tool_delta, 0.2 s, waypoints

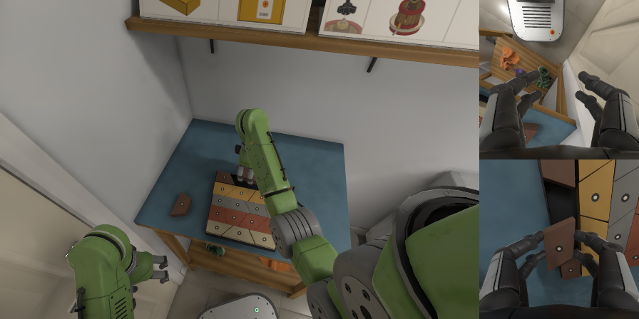R 37 659 453, 1 100 0, -35 0 -94, 42, tips 19 -29 146, 18 29 146, -18 29 146, -18 -29 146. L -251 658 106, 0 100 0, -96 0 -27, 58, tips 19 37 146, 18 -37 147, -18 -36 146, -18 37 147. Base. Camera 727, 0 79 62, 100 0 0

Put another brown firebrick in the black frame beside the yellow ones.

R480513501500499487485t500521493i500469488m500469488r500530489 L500500500500500500501t500500500i500500500m500500500r500500500 B500500500
